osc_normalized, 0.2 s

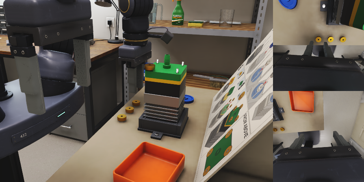R 452 -193 176, 0 0 -100, 10 -99 0, 96. L 396 144 60, 0 0 -100, 1 -100 0, 34. Camera 691 -430 301, -42 83 -37, 89 46 0

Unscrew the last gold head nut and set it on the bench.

[0.000, 0.000, 0.000, 0.000, 0.000, 0.000, -0.75, -0.001, 0.003, 0.209, -0.002, -0.001, -0.496, 0.39]
